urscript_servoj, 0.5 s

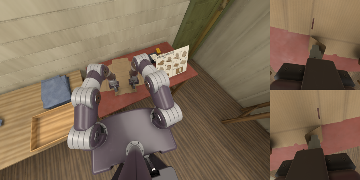R joints -9 60 29 72 -1 20 12, 477 -121 54, 0 0 -100, -3 -100 0, 0. L joints -15 64 23 70 -1 23 14, 485 73 54, 0 1 -100, -4 -100 -1, 0. Torso joints 850. Base. Camera 4 -16 906, 44 -11 -89, -24 -97 0
servoj([-0.1641, 1.0483, 0.4978, 1.2503, -0.0096, 0.3473, 0.2033]) # right
rq_move(255) # right
servoj([-0.2691, 1.1233, 0.4036, 1.2179, -0.0162, 0.4016, 0.2485]) # left
rq_move(255) # left
set_torso([0.850])
set_base([0.000, 0.000, 0.0000])

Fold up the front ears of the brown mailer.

servoj([-0.2058, 1.1607, 0.4797, 1.1601, 0.0067, 0.3409, 0.2284]) # right
servoj([-0.3079, 1.2373, 0.3842, 1.1235, -0.0029, 0.3990, 0.2749]) # left
set_base([0.000, 0.000, -0.0003])
